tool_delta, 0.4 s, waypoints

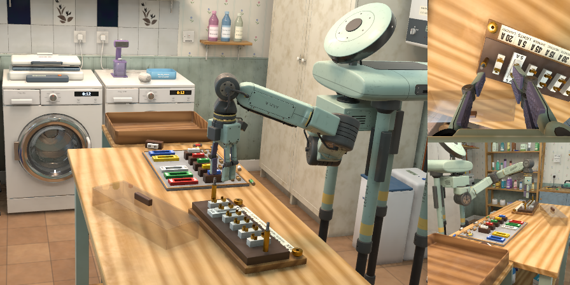R 55 555 1585, 0 100 0, 67 0 -74, 51. Base. Camera 708, 2 28 96, 100 -6 0

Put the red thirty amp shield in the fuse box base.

R540383515500500448556 B500500500
